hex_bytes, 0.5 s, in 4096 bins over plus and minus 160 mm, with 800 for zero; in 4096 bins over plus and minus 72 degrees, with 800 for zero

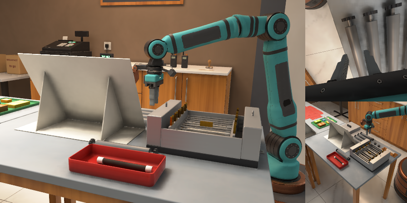R 13 253 1161, 0 100 0, -33 0 -94, 37. Camera 296, 1 21 98, 100 -3 0

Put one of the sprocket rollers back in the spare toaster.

80C8059848028047F1AA9
